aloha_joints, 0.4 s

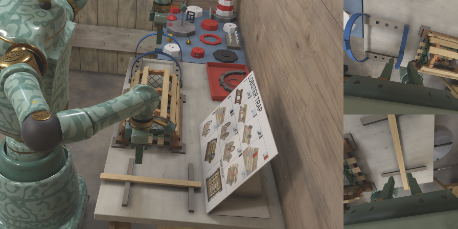R joints 116 67 -104 116 -118 102 15, 458 -317 120, -1 2 -100, 3 -100 -2, 36. L joints 132 55 -107 110 -109 111 17, 478 271 216, 0 0 -100, 0 -100 0, 36. Torso joints 227. Base. Camera 506 -1212 956, 3 80 -60, 100 3 9
[2.296, 0.968, -1.872, 1.926, -1.897, 1.930, 0.293, 0.33, 2.018, 1.167, -1.821, 2.032, -2.056, 1.786, 0.266, 0.33, 0.227, 0.000, 0.000, 0.000]

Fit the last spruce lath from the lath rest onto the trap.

[2.296, 0.968, -1.873, 1.926, -1.897, 1.930, 0.293, 0.33, 2.005, 1.171, -1.826, 2.039, -2.079, 1.779, 0.306, 0.33, 0.227, 0.000, 0.000, 0.000]
